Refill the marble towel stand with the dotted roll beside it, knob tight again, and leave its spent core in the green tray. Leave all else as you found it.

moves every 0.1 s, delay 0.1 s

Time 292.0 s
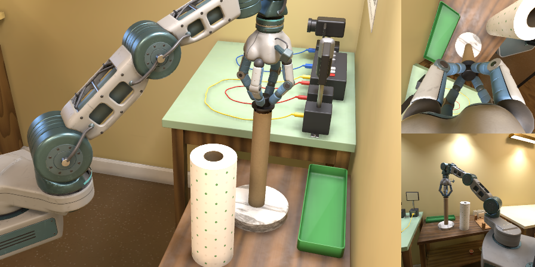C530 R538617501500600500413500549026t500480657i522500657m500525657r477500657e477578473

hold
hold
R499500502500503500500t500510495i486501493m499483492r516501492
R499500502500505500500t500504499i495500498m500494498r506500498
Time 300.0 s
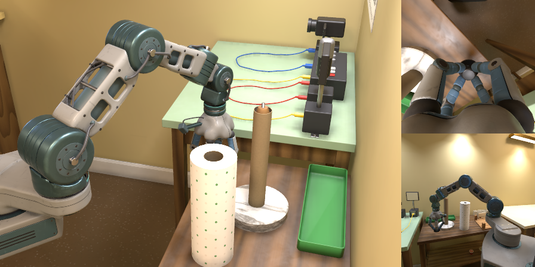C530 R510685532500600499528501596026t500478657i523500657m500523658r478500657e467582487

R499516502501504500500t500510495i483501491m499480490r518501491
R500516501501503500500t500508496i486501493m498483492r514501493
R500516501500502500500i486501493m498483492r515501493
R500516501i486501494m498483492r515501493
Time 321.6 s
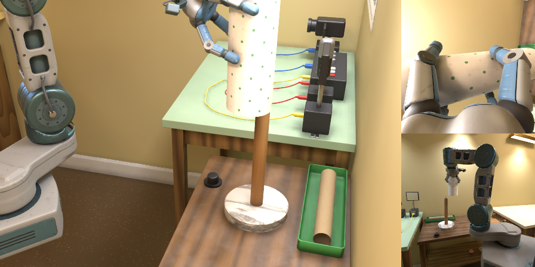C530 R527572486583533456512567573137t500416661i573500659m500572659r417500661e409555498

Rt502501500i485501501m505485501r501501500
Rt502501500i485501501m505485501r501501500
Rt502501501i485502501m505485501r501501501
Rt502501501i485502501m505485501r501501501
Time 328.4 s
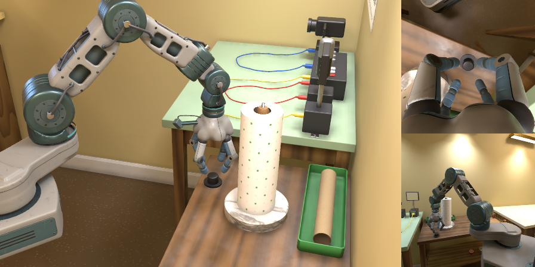C530 R509687533500600500561500579055t500463658i537500657m500537658r462500658e457575515

R501520500m500497499r503500499
R500518499t500506498i492500497m500491497r509500497
R500516500t500502499i497500499m500496499r504500499
R500509500t500506498i491500497m500491497r509500497
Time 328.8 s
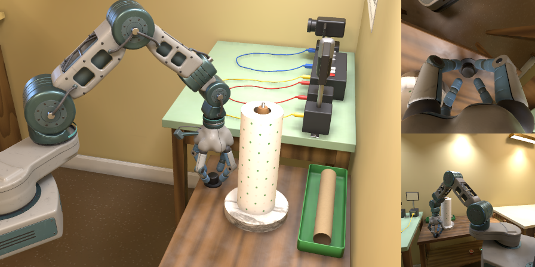C530 R509695533500600499561500579042t500469657i531500656m500530656r469500656e461579516

R500503500t500498501i502500502m500503502r498500502
hold
Rt500502501i500500502m500500502r500500502
Ri497500501m500497501r503500501
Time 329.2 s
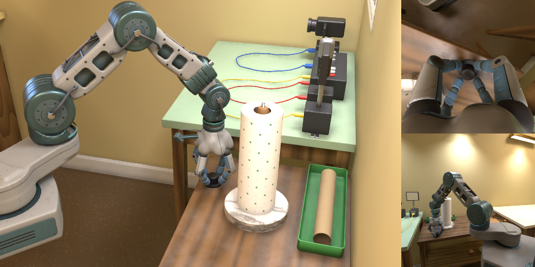C530 R509697533500600500561500579043t500469657i531500657m500531657r469500657e462580516

Ri495500500m500495500r505500500
Rt500504500i495500500m500495500r505500500
Rt500504501i495500500m500495500r505500500
Rt500504500i495500500m500495500r505500500
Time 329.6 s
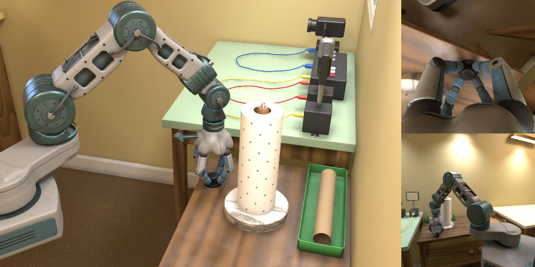C530 R509697533500600500561500579032t500474657i526500658m500525658r475500658e462580516

Rt500499500i495500500m500495500r502500500
Rt500504498i493500497m500493497r507500497
Rt500509496i486500493m500486493r514500493
Rt500514494i481500490m500481490r520500490
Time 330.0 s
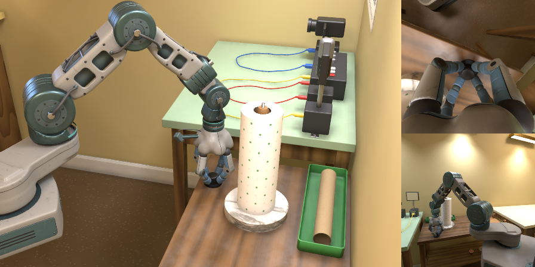C530 R509697534500600500561500579029t500475657i524500658m500523658r476500658e462580516

Rt500512494
hold
Rt500511495
hold
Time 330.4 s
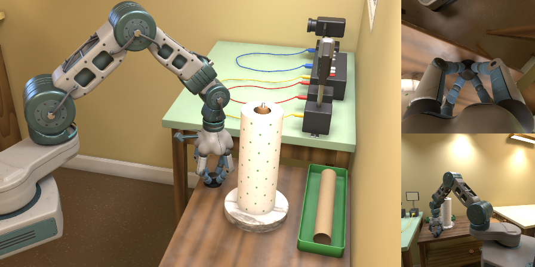C530 R509697533500600500561500579026t500477656i523500657m500522657r477500657e462580516

hold
R500489500e494495499
R501476499500498500500e489490497
R503468498500496500500e488486495
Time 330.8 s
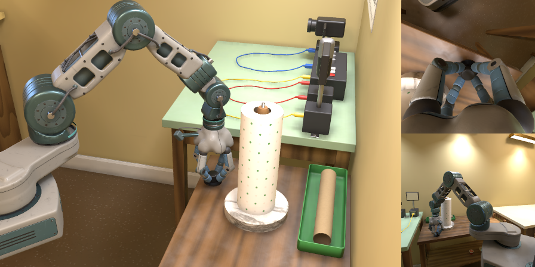C530 R509694534500600500561500579026t500477656i523500657m500522657r477500657e461580516

R505464497500493501500e489485493
R508455497500489501500
R509445495500485501500
R511439494499482501500
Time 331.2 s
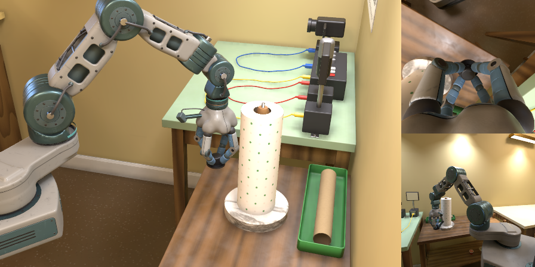C530 R512676532500600500550500586026t500477656i523500657m500522657r477500657e455573513

R512437493499481502500
R513436493500479502500
R514436491500477502500
R514436489500475501500
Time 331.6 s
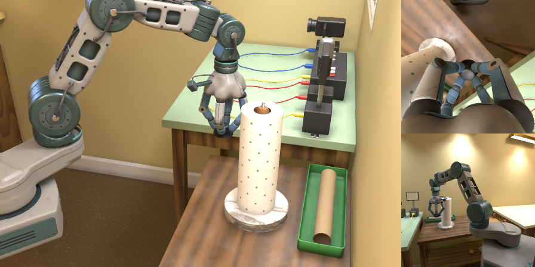C530 R517649529499600499523501597026t500477656i523500657m500522657r477500657e452566508

R514437488501472501500
R517441484501467501500
R522446478501462500500
R528457471501457500500
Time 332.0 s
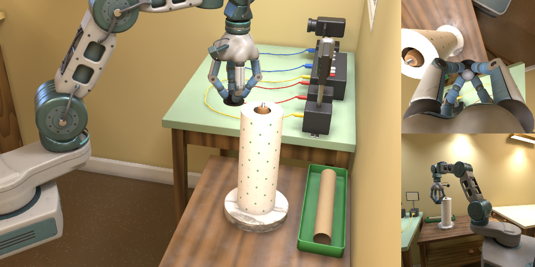C530 R523623523498600499479500598026t500477656i523500657m500522657r477500657e455565502

R531468466501455499500
R528481471501462499500
R521490478500472499500
R512496489500485500500
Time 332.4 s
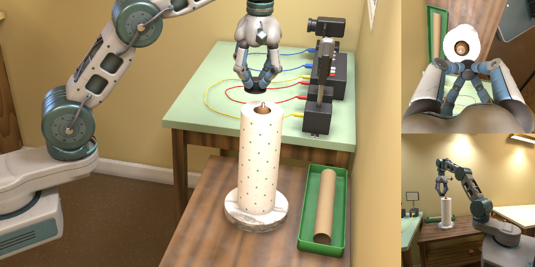C530 R535611511500600500429500571026t500477656i523500657m500522657r477500657e468569493

R505499496
R501501499500499500500
hold
R500500500
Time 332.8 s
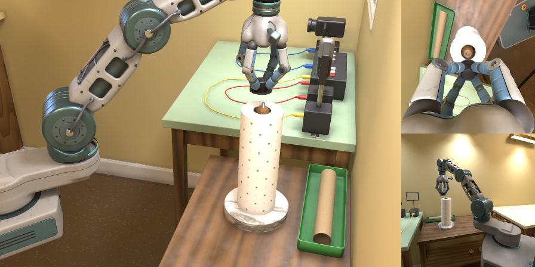C530 R536611509500600500423500564026t500477656i523500657m500522657r477500657e472572491

hold
hold
R501501492
R502503484
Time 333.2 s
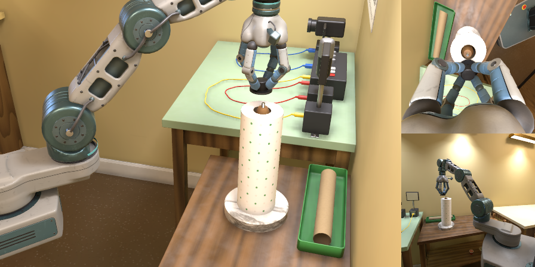C530 R537611509500600500423500564026t500477656i523500657m500522657r477500657e472572491

R502505481
R502505485
R501505491
R501505495
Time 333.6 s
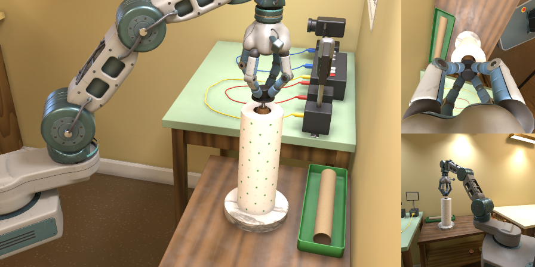C530 R537613502500600500423500564026t500477656i523500657m500522657r477500657e471570488

R500504498t500510496i482499490m499482490r519499490
R500504500
R500504500
R500504500
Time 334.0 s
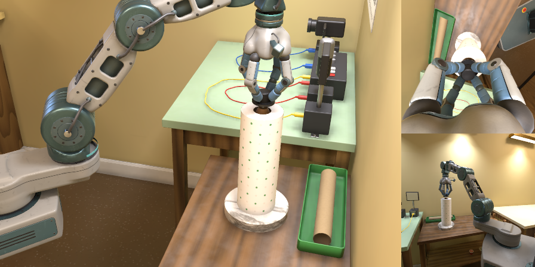C530 R538615501500600500423500564026t500477657i523500657m500522657r477500657e470569487

hold
Ri482499491m499482491r519499491
Ri482499491m499482491r519499491
Ri482499491m499482491r519499491
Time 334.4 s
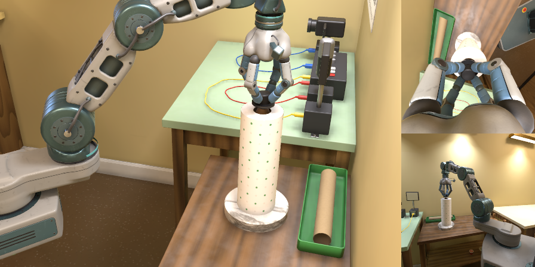C530 R537616501500600500423500564026t500477657i523500657m500522657r477500657e469569487

Ri482499491m499482491r519499490
R500501500i482499491m499482491r519499490
R500503500i482499491m499482491r519499490
R500504500i482499491m499482491r519499490
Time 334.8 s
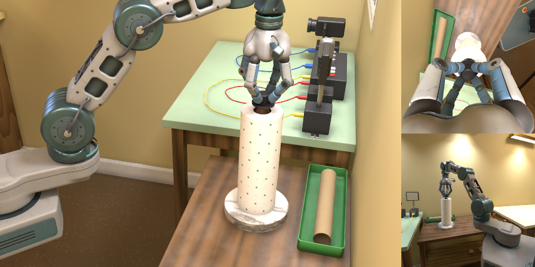C530 R538616501500600500423500564026t500477657i523500657m500522657r477500657e469569487

R500503500500501500500i482499491m499482491r519499490
R500501500500504500500i482499491m499482491r519499491
R500500500500511500500i482498491m499482491r518498491
R500500500500530500500i482498491m499482491r518498491
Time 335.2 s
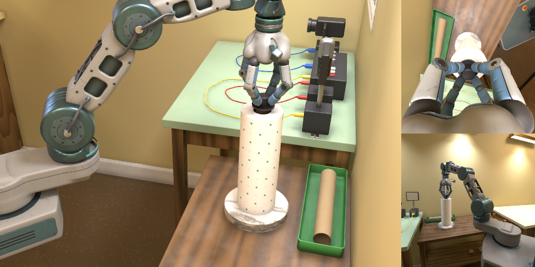C530 R538617501500600500426500567026t500477657i523500657m500522657r478500657e469569487

R500500500500549500500i482498491m499482491r518498491
R500500500500558500500i482498491m499482491r519498491
R500500500500560500500i482498491m499482491r519498491
R500500500500561500500i482498491m499482491r519498491e501506508
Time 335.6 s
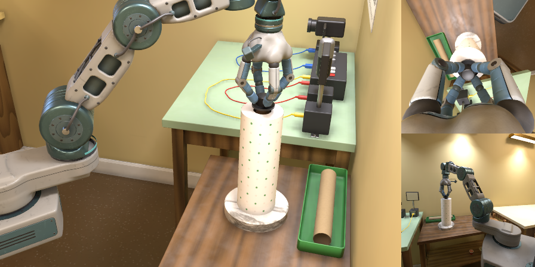C530 R538617501500600500487500599026t500477657i523500657m500522657r477500657e468569489

R500500500500561500500i482498491m499482491r519498490
R500500500500561500500i482498491m499482491r519498490
R500500500500560501500i482498491m499482491r519498490
R500500500500560501500i482498491m499482491r519498490
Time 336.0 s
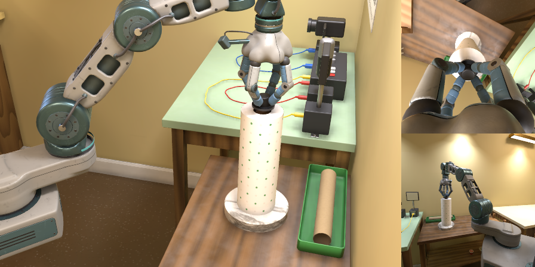C530 R538617501500600500569500572026t500477657i523500657m500522657r477500657e469571491

R500500499500561500500i482498491m499482491r519498490
R500500499500561499500i482498491m499482491r519498491
R500500500501560500500i482498491m499482491r519498491
R500500500501560500500i482498491m499482491r519498491e501505505
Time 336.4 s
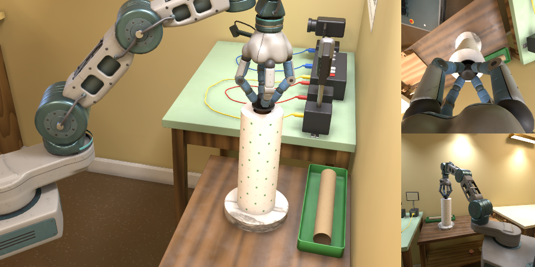C530 R538617501500600500600500492026t500477657i523500657m500522657r477500657e469573493

R500500500500561500500i482498491m499482491r519498490
R499500500500561500500i482498491m499482491r519498490
R499500500500560500500i482498491m499482491r519498490
R499500500500560500500i482498491m499482491r519498491e500505504
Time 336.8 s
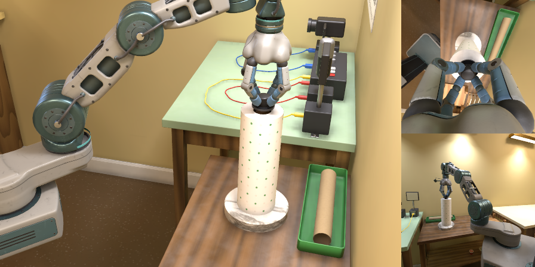C530 R538617501500600500556501417026t500477657i523500657m500522657r477500657e469574494

R499500500500561500500i482498491m499482491r519498491
R499500500500561500500i482498491m499482491r519498491
R500500500500560500500i482498491m499482491r519498491
R500500500500560500500i482498491m499482491r519498490e501505502
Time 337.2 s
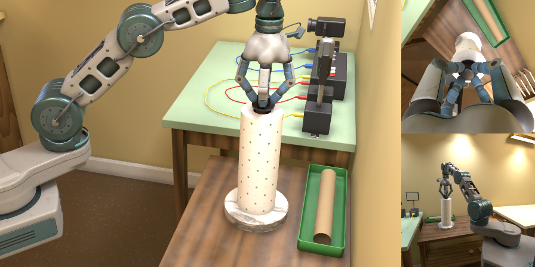C530 R537617501500600501471501404026t500477657i523500657m500522657r477500657e470576495

R499500500499557500500i482498491m499482491r519498490
R500500500499536500500i482498491m499482491r519498490
R500500500500513500500i482498491m499482491r519498491
Ri482497491m499482491r519498490
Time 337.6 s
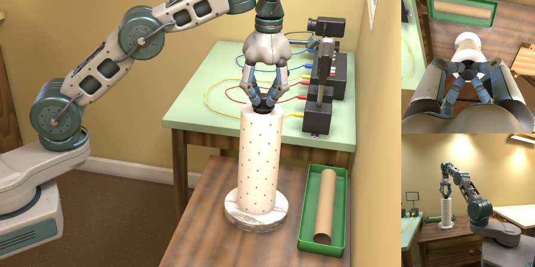C530 R537617501500600500419500441026t500477657i523500657m500522657r477500657e470577496

R500500500500500500500i482497491m499482491r519497490
Ri482497491m499482491r519497490
Rt500508497i486498493m499486493r514498493
R500500500500499500500t500503499i495499498m500495498r505499498
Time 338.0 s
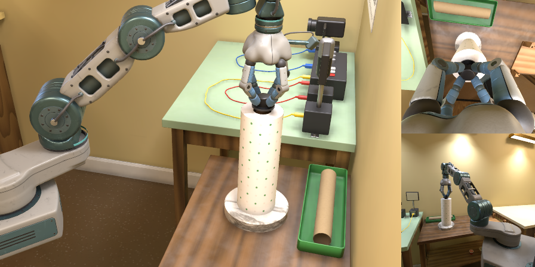C530 R537617501500600500419500442026t500477657i523500657m500522657r477500657e470577496

R500500500500496500500t500499500i501500500m500501500r499500500
R500500500500489500500t500497500i503500500m500503500r497500500
R500500500500481500500t500495500i505500500m500505500r495500500
R500500500500465500500t500494500i506500500m500507500r493500500
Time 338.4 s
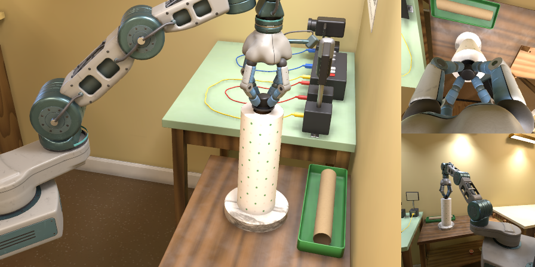C530 R537617501500600500425500433032t500474657i525500657m500525657r475500657e470577495

R500500500500450500500r495500500
R500500500500442500500e500499499
R501500500500441500500
R501500501500441500500
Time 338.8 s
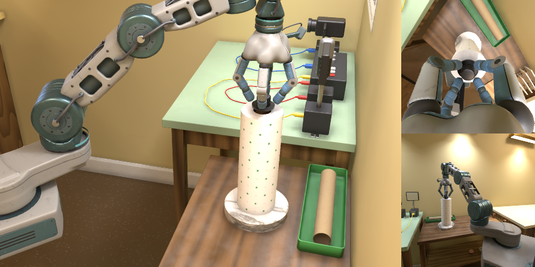C530 R538617501500600500478500402043t500469657i530500657m500531657r469500657e470576495

R500500500500441500500
R500499499500441500500
R500500500500441500500e499497499
R500500500500441500500
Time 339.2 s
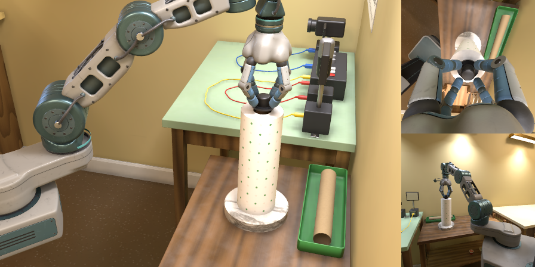C530 R538617501500600500569500427043t500469657i531500657m500531657r469500657e470574494

R500500500500441500500
R500500499500441500500
R500500500500440500500e500498498
R500499501500440500500
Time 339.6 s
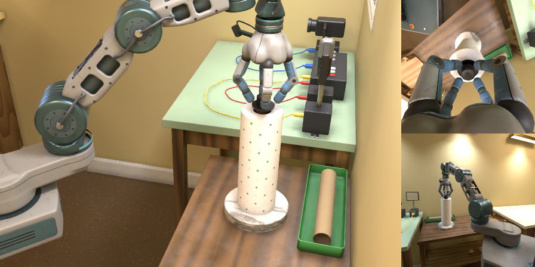C530 R538617501500600500600500506043t500469657i531500657m500531657r469500657e469572493

R499500501500441500500
R500500499500441500500
R500500499500441500500
R500500500500441500500
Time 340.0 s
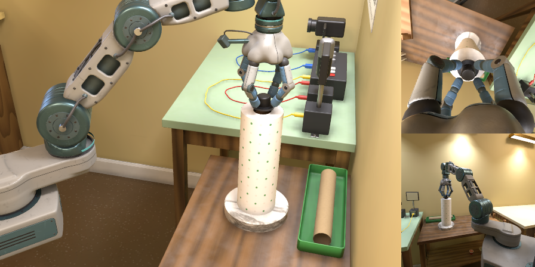C530 R538617501500600500559500580043t500469657i531500657m500531657r469500657e468571491

R500500500500441500500
R500500500500441500500e501499498
R500500500500441500500t500504500i496500500m500495500r504500500
R500500501500441500500
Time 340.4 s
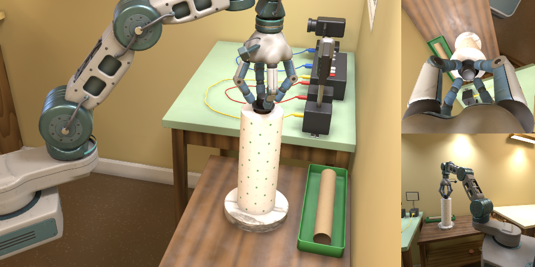C530 R538617501500600500477500597043t500469657i531500657m500531657r469500657e469570489

R500499499500445500500i496500500r504500500
R500500499500469500500t500504500i496500500m500495500r504500500
R500500500500498500500i496500500m500495500r504500500
R500500501500528500500t500504500i496500500r504500500
